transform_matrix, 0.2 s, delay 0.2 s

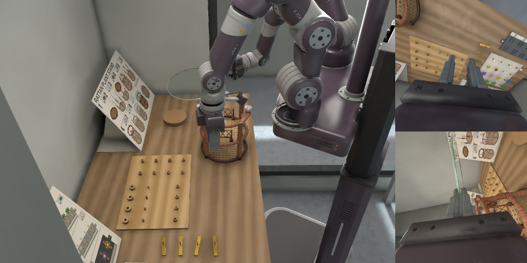R 488 -86 249, 52 85 -9, -4 -8 -100, 4. L 245 344 310, 0 0 -100, -64 77 0, 29. Base. Camera -170 1028 1010, 44 -64 -63, -85 -53 -5
right matrix: 0.853 -0.040 0.520 0.488 -0.522 -0.079 0.849 -0.086 0.007 -0.996 -0.089 0.249; gripper: 0.004
left matrix: -0.766 -0.642 0.001 0.245 -0.642 0.766 0.002 0.344 -0.002 0.001 -1.000 0.310; gripper: 0.029
base: 0.000 0.000 0.000

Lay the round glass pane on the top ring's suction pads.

right matrix: 0.971 0.000 0.240 0.402 -0.240 -0.027 0.970 -0.066 0.007 -1.000 -0.027 0.266; gripper: 0.000
left matrix: -0.766 -0.642 0.001 0.245 -0.642 0.766 0.003 0.344 -0.003 0.001 -1.000 0.310
